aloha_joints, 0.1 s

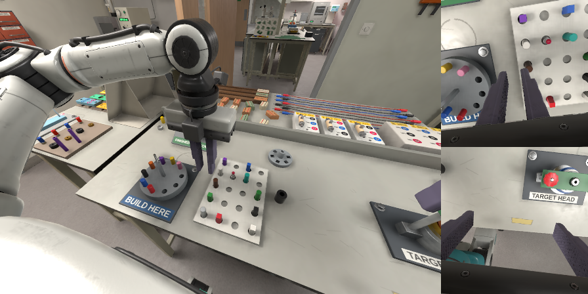R joints 128 59 -89 114 -57 111 -118, 334 -262 202, 0 0 -100, 0 -100 0, 128. L joints 103 43 -83 120 107 -100 81, 361 155 86, 0 0 -100, 5 -100 0, 21. Torso joints 309. Base. Head 21 43. Camera 147 30 383, 68 27 -68, 36 -93 0
[1.803, 0.754, -1.443, 2.087, 1.861, -1.737, 1.417, 0.17, 2.237, 1.028, -1.558, 1.993, -0.990, 1.941, -2.063, 1.00, 0.309, 0.000, 0.000, 0.000, 0.372, 0.751]

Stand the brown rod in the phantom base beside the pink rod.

[1.774, 0.690, -1.461, 2.088, 1.826, -1.696, 1.474, 0.21, 2.237, 1.028, -1.558, 1.993, -0.989, 1.941, -2.062, 1.00, 0.309, 0.000, 0.000, 0.000, 0.373, 0.751]
